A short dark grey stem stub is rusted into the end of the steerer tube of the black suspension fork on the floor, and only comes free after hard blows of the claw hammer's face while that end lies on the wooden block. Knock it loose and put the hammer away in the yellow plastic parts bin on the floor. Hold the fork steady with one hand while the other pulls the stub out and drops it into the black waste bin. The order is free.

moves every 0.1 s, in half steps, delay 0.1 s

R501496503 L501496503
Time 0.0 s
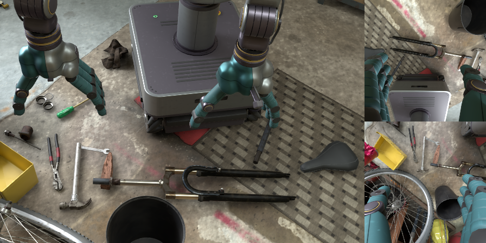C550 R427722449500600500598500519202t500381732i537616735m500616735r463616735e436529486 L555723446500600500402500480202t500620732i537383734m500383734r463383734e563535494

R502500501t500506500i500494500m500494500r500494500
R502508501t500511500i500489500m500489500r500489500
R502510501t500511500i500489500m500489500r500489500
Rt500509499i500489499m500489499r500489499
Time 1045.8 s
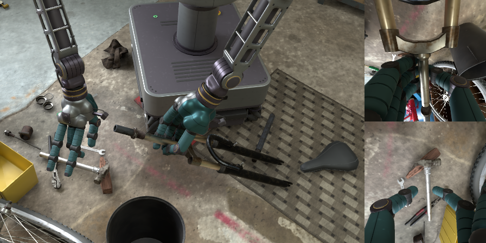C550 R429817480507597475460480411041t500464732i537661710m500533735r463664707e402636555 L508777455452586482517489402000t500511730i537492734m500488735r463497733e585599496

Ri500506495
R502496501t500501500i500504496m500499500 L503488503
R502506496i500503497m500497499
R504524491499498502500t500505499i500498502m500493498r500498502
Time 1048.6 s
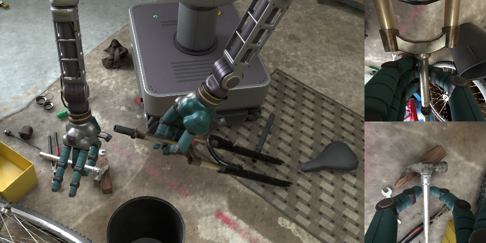C550 R430839472505596474463478410019t500477732i537665706m500524735r463664707e430652537 L508777455452586482517489402000t500511730i537492734m500488735r463497733e586599496

Rt500501499m500497499
Rt500507497i500494505m500485495r500497503
Rt500513494i500490508m500474490r500492507
Rt500518492i500490508m500470487r500488510
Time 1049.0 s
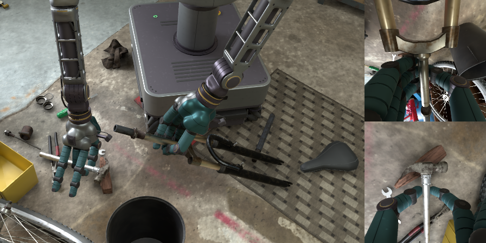C550 R430839472505596474463478410016t500479732i537662708m500522734r463663708e430652537 L508777455452586482517489402000t500511730i537492734m500488735r463497733e586599496

Ri500490508m500472488r500489509
Rt500518492i500490507m500472488r500490508
Ri500490507r500490507
Ri500489507r500490507
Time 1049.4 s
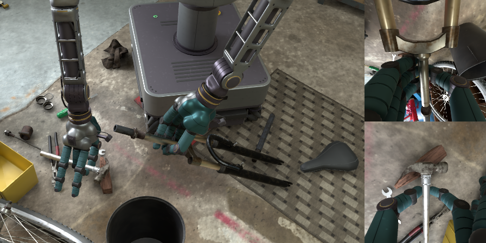C550 R430839472505597474463478410013t500479731i537649718m500521734r463650718e430652537 L508777455452586482517489402000t500511730i537492734m500488735r463497733e586599496

Ri500489507r500494504
Ri500489506r500493504
Ri500489506
R502488501i500489506r500495503
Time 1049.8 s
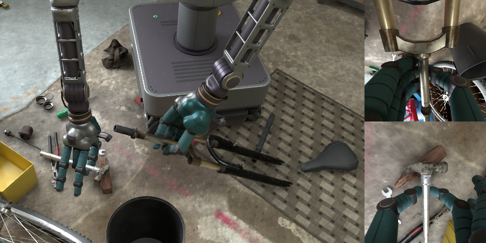C550 R430839472505597474463478410013t500479731i537636726m500521734r463640725e430652537 L508777455452586482517489402000t500511730i537492734m500488735r463497733e586599496

R501484503i500490505r500494503
R501482503
R501482507
R500484515r500496502
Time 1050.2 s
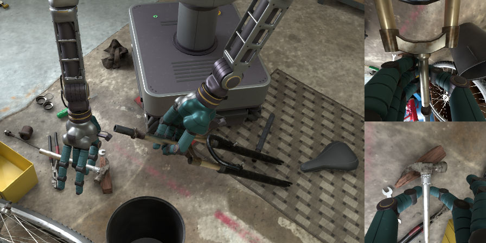C550 R430838472505596474463477410013t500479731i537625732m500521734r463633729e430650534 L508777455452586482517489402000t500511730i537492734m500488735r463497733e586599496

R498486521r500495502e502480468
R497490523e503486477
R495488522e499492487
R500492522r500496501e497502501
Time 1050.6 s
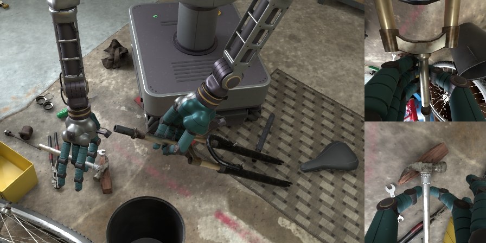C550 R429838475505596473463477410013t500479731i537625732m500521734r463628731e430646528 L508777455452586482517489402000t500511730i537492734m500488735r463497733e585599496

R498496514e496510516
R503500510e494516526
R501498503e494518526
R499494502e493514523
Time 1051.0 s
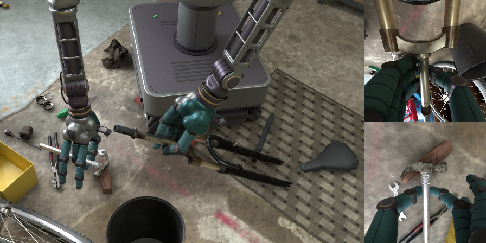C550 R429839478505596474463478410013t500479731i537625732m500521734r463624732e430647530 L508777455452586482517489402000t500511730i537492734m500488735r463497733e586599496

R499492502e493510517
Re495508511
Re496506505
hold
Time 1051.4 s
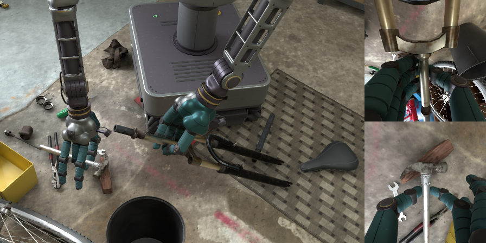C550 R428839478505597474463478410013t500479731i537625732m500521734r463624732e429649533 L508777455452586482517489402000t500511730i537492734m500488735r463497733e586600496

hold
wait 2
R506490502e505502493
R508490501e507500488
R508492501e507504492
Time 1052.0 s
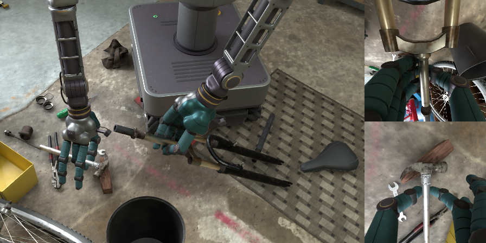C550 R429839478505596474463478410013t500479731i537625732m500521734r463624732e429648533 L508777455452586482517489402000t500511730i537492734m500488735r463497733e586599496

R506496502e503510503
R506496502e497514518
R504496500e493516527
R502494501e493514523
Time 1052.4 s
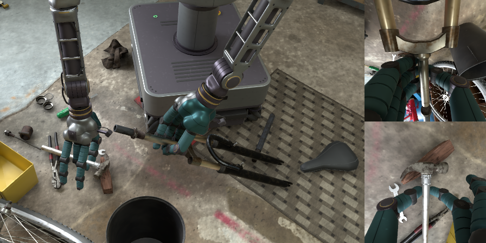C550 R429840478505596474463478410013t500479731i537625732m500521734r463624732e430649533 L508777455452586482517489402000t500511730i537492734m500488735r463497733e586599496

Re497510514
hold
hold
hold
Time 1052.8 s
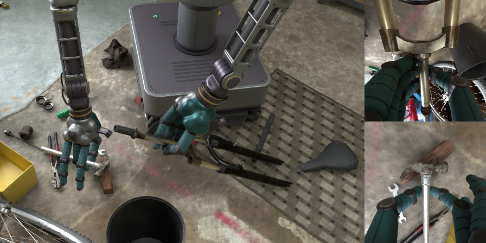C550 R429840478505597474463478410013t500480731i537625732m500521734r463624732e429650536 L508777455452586482518489402000t500511730i537492734m500488735r463497733e586600496

R501490503
hold
hold
R503490503
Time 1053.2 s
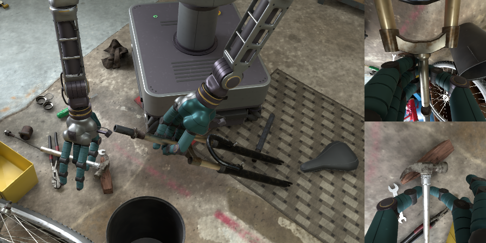C550 R429840478505596474463478410013t500480731i537625732m500521734r463624732e429650535 L508777455452586482517489402000t500511730i537492734m500488735r463497733e586600496

hold
hold
hold
hold
Lt500485492
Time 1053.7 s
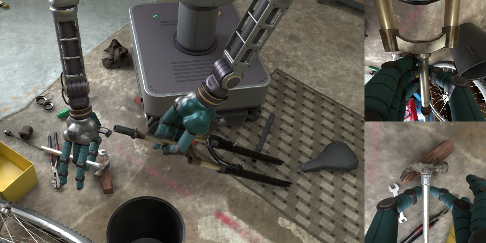C550 R429840478505596474463478410013t500480731i537625732m500521734r463624732e429650534 L508777455452586482517489402000t500511730i537492734m500488735r463497733e586599496

R502492501t500509497m500486495
Rt500501500m500499500
Rt500499500m500501500 Lt500485493
Rt500498500m500501500
Rt500498499m500501499 Lt500484493
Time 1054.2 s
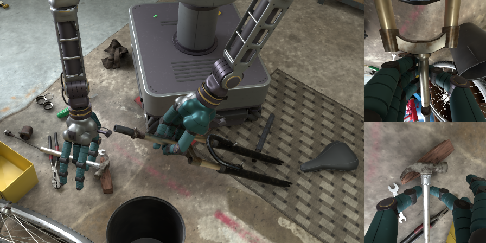C550 R429840478505596474463478410017t500477732i537625732m500523735r463624732e430650534 L508777455452586482517489402000t500511730i537492734m500488735r463497733e586600496

Rt500498499m500502499
Rt500490500i500516492m500509500r500517492
Rt500489500i500526485r500522488 Lm500512495
Rt500492501i500526485m500505501r500522487
Ri500523484r500521486
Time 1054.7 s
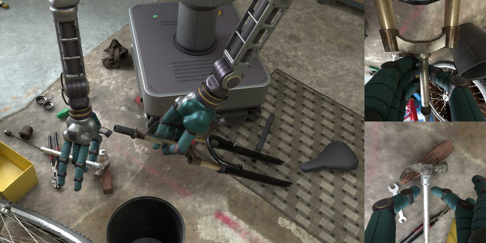C550 R429840478505596474463478410034t500468731i537643722m500531734r463641724e430650534 L508777455452586482518489402000t500511731i537492734m500488735r463497733e586600496

Ri500515488r500519486
Ri500510492
Ri500506495r500508494
hold
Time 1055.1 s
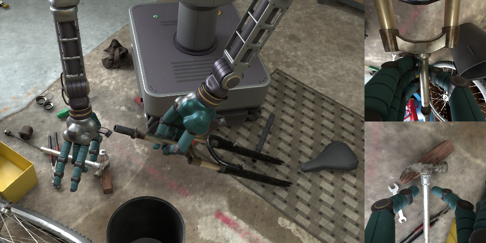C550 R429840478505596474463478410036t500467732i537663708m500531735r463661709e430650534 L508777455452586482518489402000t500511731i537492734m500488735r463497733e586600496

hold
hold
R510490506t500498500m500502500e510490476
R507482509e522474442
R501468509e523458423
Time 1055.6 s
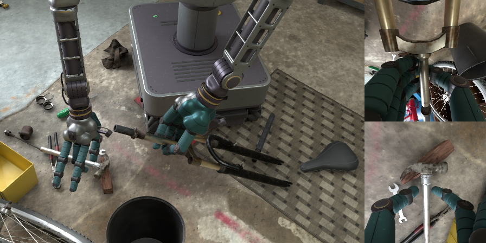C550 R430840478505596474463478410036t500466732i537664707m500531735r463664707e430649533 L508777455452586482518489402000t500511731i537492734m500488735r463497733e586600496

R495452511t500498500m500502500e511444420
R499428519t500495500m500505500e501422412
R498408525504498500500t500495500e497404406
R498392525
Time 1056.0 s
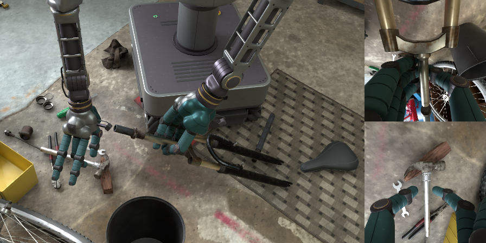C550 R429832480505596472463476411042t500464732i537664707m500534735r463664707e433637516 L507777455452586482517489402000t500511731i537492734m500488735r463497733e586600496

R503392525505496498500
R507392516504494500500
R510392508506490500500
R513392501506486500500e504400448
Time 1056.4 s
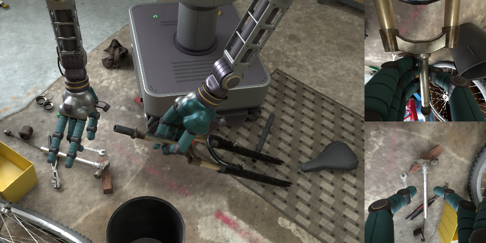C550 R428810485503596472464475410049t500460732i537664707m500537735r463664707e433616499 L508777455452586482517489402000t500511731i537492734m500488735r463497733e586600496

R514390497506484500500e509398452
R515390495506484500500e512396455
R514390493504484500500
R514392493504484502500
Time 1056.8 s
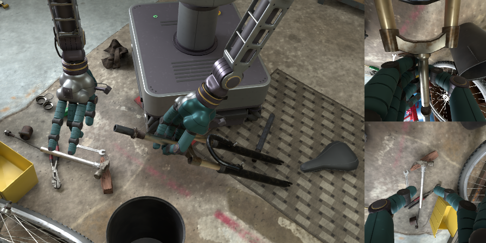C550 R429788485503597475474477406049t500460732i537664707m500537735r463664707e437595487 L507777455452586482517490402000t500511731i537492734m500488735r463497733e586600496

R516390493504484502500
R524392488506482502500
R525396486506482502500e531400476
R534402481506480502500e540402477
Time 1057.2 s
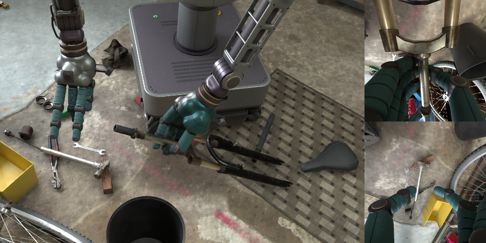C550 R432767483503597477485478404049t500460732i537664707m500537735r463664707e442574480 L508777455452586482517490402000t500511731i537492734m500488735r463497733e586600496

R541406478506478502500e549410481
R553410472505476504500e561412482
R561414467504476506500
R565416464504474506500
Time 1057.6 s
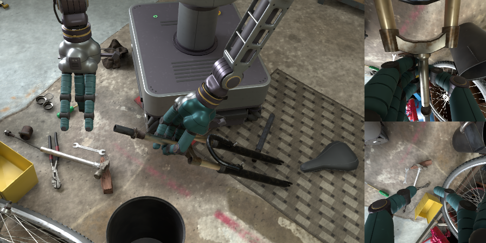C550 R439748479504598480500480402049t500460732i537664707m500537735r463664707e453555476 L508777455452586482517489402000t500511731i537492734m500488735r463497733e586600496

R567422463506474507500
R572434460505478504500
R579448459505482504500
R584468459503486503500
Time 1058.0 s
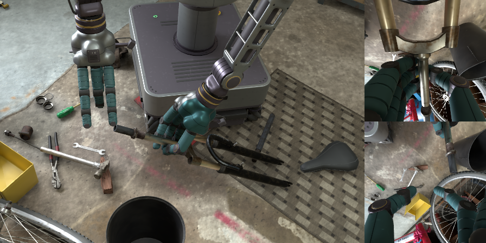C550 R452733471502599483517483403049t500460732i537664707m500537735r463664707e469538474 L508777455452586482517489402000t500511731i537492734m500488735r463497733e586599496

R588484458501488503500
R591502457
R589514457
R584528459500498500500e562534491
